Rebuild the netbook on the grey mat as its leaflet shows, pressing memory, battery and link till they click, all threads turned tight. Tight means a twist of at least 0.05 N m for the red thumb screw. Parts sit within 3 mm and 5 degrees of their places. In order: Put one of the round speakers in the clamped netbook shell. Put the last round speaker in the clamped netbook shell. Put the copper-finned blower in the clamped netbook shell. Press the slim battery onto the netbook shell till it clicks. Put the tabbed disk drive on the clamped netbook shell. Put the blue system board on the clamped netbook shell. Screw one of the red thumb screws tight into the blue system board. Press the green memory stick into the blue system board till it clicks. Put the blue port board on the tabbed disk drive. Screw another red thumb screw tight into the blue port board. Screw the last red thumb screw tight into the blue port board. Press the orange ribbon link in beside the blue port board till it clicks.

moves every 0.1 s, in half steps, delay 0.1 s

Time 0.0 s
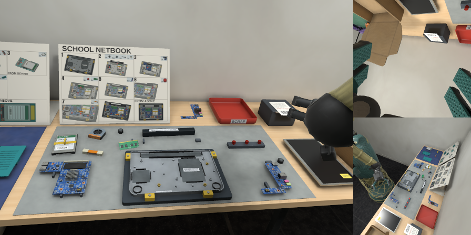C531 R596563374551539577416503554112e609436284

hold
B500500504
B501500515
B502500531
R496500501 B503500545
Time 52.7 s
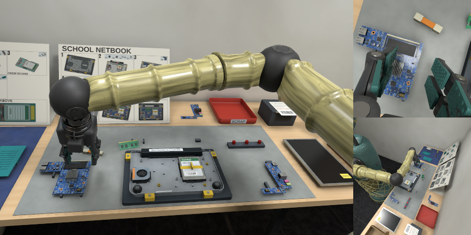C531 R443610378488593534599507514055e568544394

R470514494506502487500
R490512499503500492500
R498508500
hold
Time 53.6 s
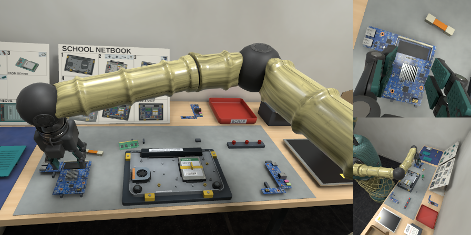C531 R437613377497593537599498513055e553543389

R502530502496502501486e505524505
R502536502496502501500e503530504
R500534500e500524502
R500524498
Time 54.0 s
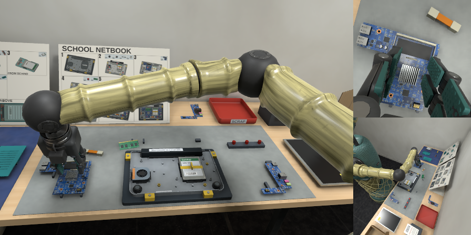C531 R438619377496594535599499512041e554547390

R500514498
hold
hold
R500500500498500500478
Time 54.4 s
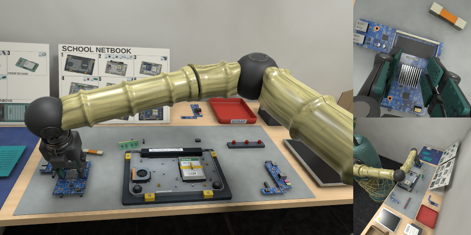C531 R438621377496594535599499512041e554548390

hold
R500500500500500500500
hold
hold
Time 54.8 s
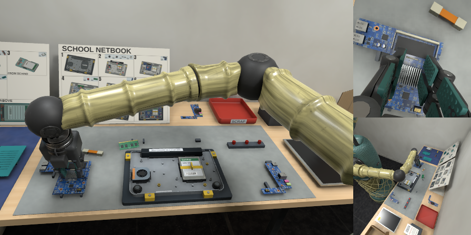C531 R438622377496594534599499512029e554549390

hold
R500488500
R500472500
R504450499e508474501
R508434499500500502500e518472504
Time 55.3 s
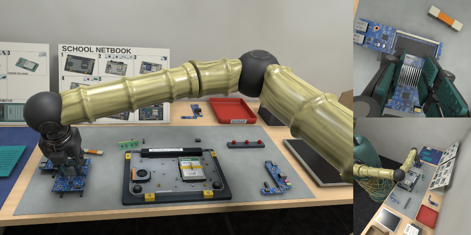C531 R438618377496594534599499513029e554547390

R524434503497498508500e543474513
R544450505494496513500e577490526
R567472508489496521500e607506533
R583488510487496525500e635524537
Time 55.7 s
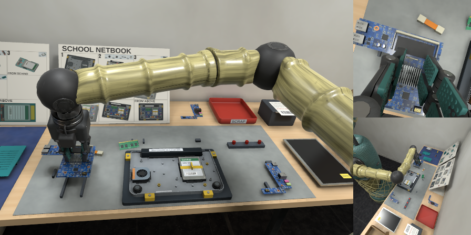C531 R445605377488594532599508514029e563542393

R589498511489496523500e639532531
R591500511492496517500e627526520
R591500511495498507500e615516512
R593502511e598504504
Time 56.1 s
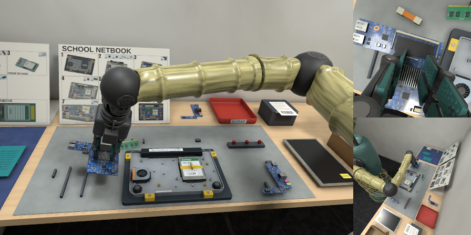C531 R464605379473593525596524516029e592547398

R595502512501502494500e591494501
R595500512503502488500e579490498
R593504511506504483500e563484496
R591508511509504479500e549474492
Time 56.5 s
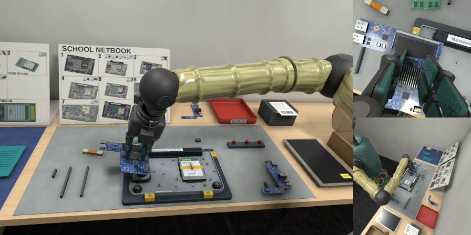C531 R485605382477594527597519516029e612547398

R581516510509504477500e537480494
R567526508509504479500e523492497
R543536507508504483500e506500501
R524540505505502489500
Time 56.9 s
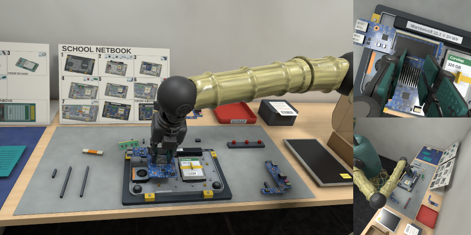C531 R501609383492594533599504514029e621544397

R508530501503502492500
R502518498
R498508498
hold
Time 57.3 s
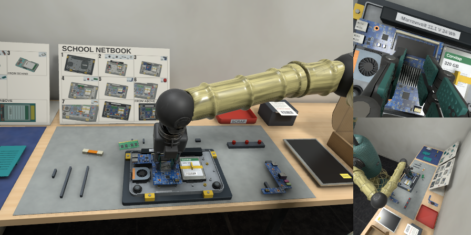C531 R503615384496594535599499512029e620545397

hold
hold
R500504500
R500510500
R500514500
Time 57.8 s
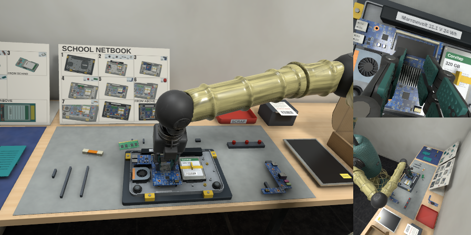C531 R503616384496594535599499513029e619545397

R500514498
R498510498
R498508500
hold
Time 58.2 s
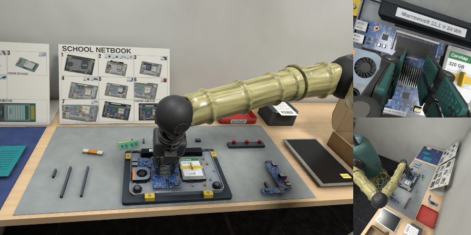C531 R503619383496594535599499513029e619546397

hold
R500500500502498500511
hold
hold
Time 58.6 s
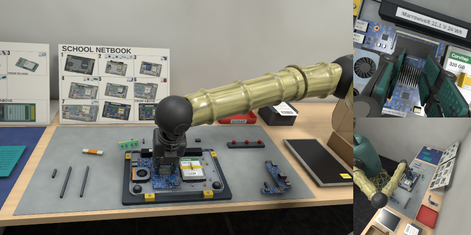C531 R503619384496594535599499513039e619546397

hold
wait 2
R500490500e506506501
R500480500e504496499
R504470500498502502500e512488497
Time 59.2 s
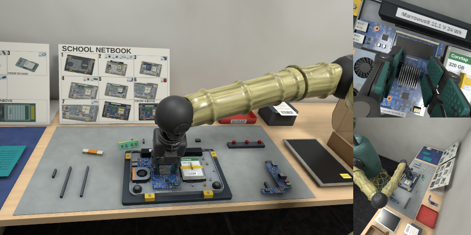C531 R503618384496594535599499513041e619547397

R509460505496502503500e523482495
R528464520493502509500e558490489
R550478534490502513495e595510483
R576490554492504517500e626524471
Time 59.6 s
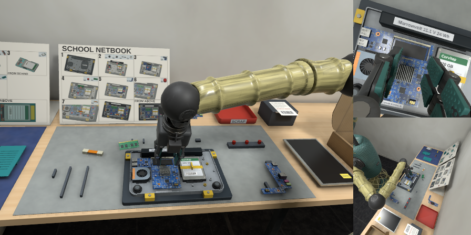C531 R506611385493594532599503512041e626544396

R593496566494508517491e644524459
R600500571499510512500e629520453
R600498573503512504500e613508453
R600500573504514499500e594504455
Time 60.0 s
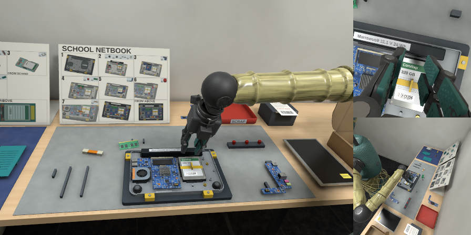C531 R525609398484594529599515507032e654548388

R602500573502514496500e588508454
R604500571497512494500e574508457
R602502569489512491500e557500463
R589504561475512487500e537500476
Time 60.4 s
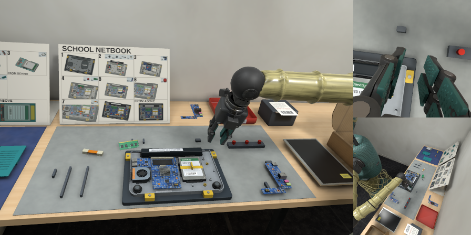C531 R548610414488594531599513497032e673550377

R575508549462510485500
R546514532461506487500
R524516517469504490500
R507514505483502494500
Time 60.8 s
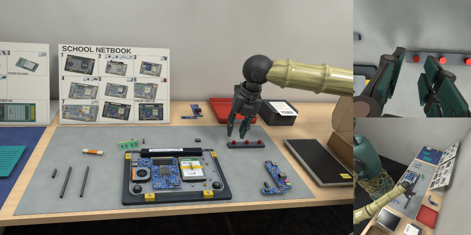C531 R565612424498600508599503489032e677550375

R498508500
R496504498
hold
hold
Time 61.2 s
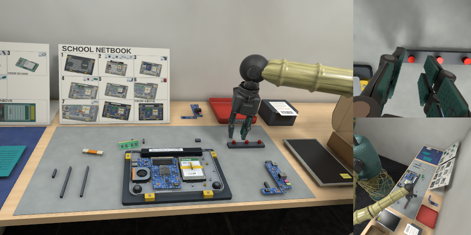C531 R566614425500600500599500488032e675550376

hold
hold
R498512500
R498526500500500500488
R500534500e502518500
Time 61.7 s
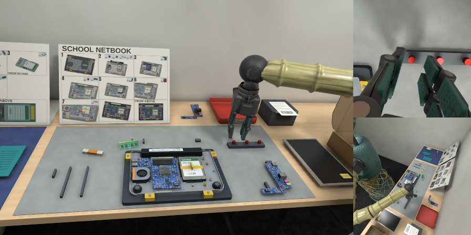C531 R565615425500600500599500488032e675550376

R500530500
R500522498
R498512500
R498504500
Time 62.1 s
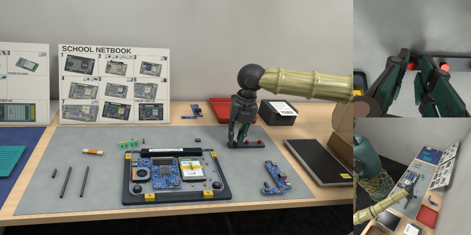C531 R566621425500600500599500488020e675553376

hold
R500500498500500500481
hold
R498498500
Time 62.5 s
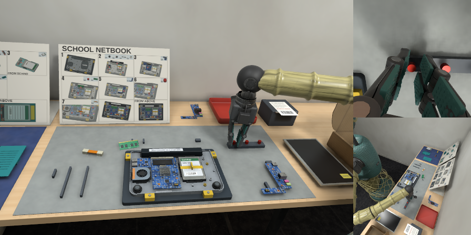C531 R566622425500600500599500488019e675553376

hold
hold
hold
R500490500
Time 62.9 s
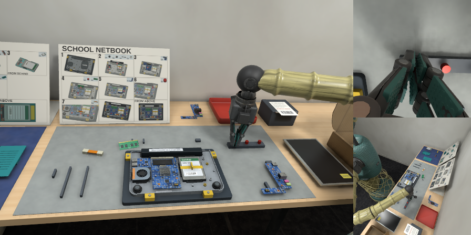C531 R565622425500600500599500488005e675553376

R500476498
R497458496502496500500
R491446491506492501500e500484498
R472450478518476502500e504488497
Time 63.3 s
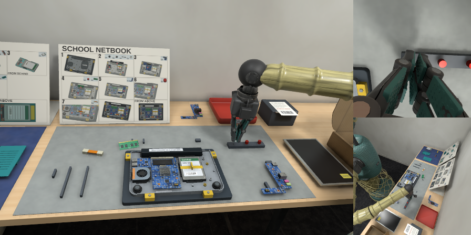C531 R565616425500600501599500490005e675551376

R452464462530458504500e502490498
R430480443538440503500e496490503
R416492429540424501500e485494510
R409498422531418496500e465494522
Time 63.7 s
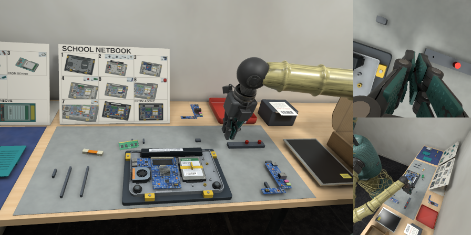C531 R553609415494597523597500526005e674549376

R409500420519418490500e450490530
R409502420514418486500e431488536
R409500418510418483500e419484538
R407500418510418481500e411480539
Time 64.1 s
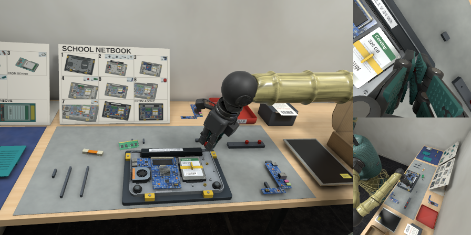C531 R533609399485594531563485576005e664546383

R405500418508418481500e405480539
R407500420504418480500e397476534
R411502423497418477500e389476531
R420510428485426472500e382486528
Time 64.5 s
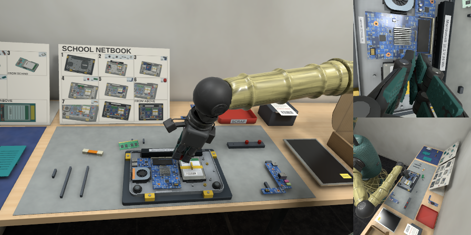C531 R512609382482595524504476597005e643542391

R435518438476438467500e382496524
R458526461475460471500e409510517
R478528479480480479500
R493524491489492491500
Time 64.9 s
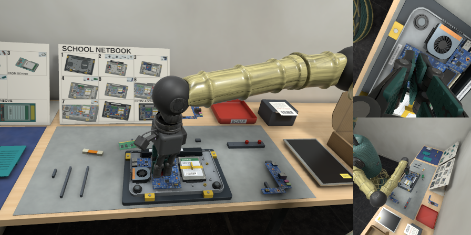C531 R500613371497600503463496593005e619540397

R498516498
hold
R500500500500500498500
hold
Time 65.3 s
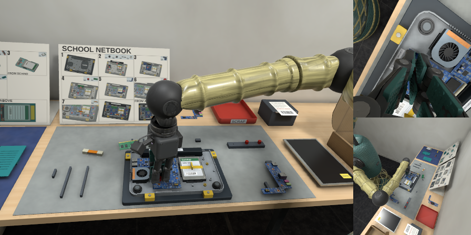C531 R500616370500600500460500592005e615542397

R500500500
hold
R500504500
R500508500
R500510500
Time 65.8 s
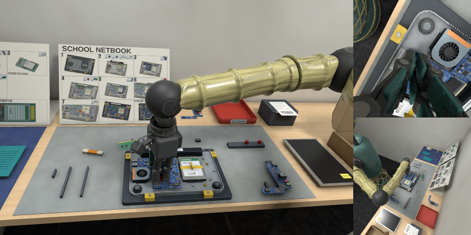C531 R500617370501600500460500592005e615542398

R500510500
R500508498
R498506498
R500504500
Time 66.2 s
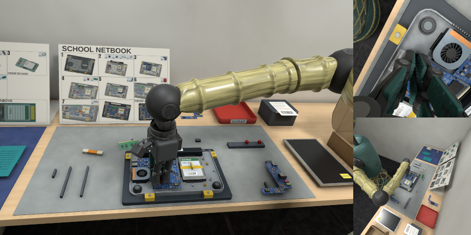C531 R500619370501600500460500592005e615543398

hold
hold
R500502500
R500504500500506500500
R500504500500536500500e502506500
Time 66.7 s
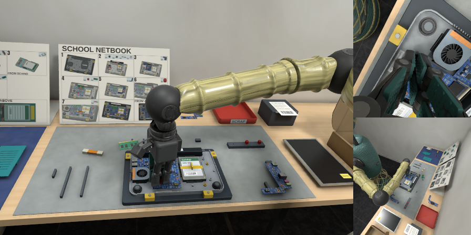C531 R500619370501600500460500592005e615543398

R500504500500566500500e502506500
R500504500500580500500
R500504500500584500500e500496500
R500504500500584500500e498500500
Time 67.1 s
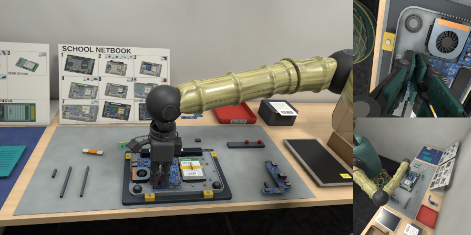C531 R500619370500600500500500600005e615543398

R500504500500578500500e500500500
R500504500500550500500
R500504500500520500500
hold
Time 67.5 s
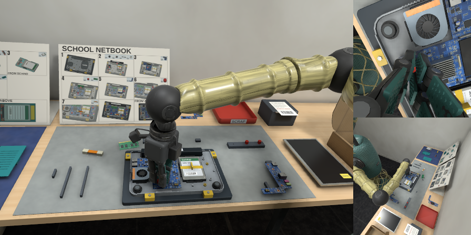C531 R500619370500600500549500587005e615542397

hold
R500500500500500500510
R500498498500492500500
R500498498500458500500e498502500
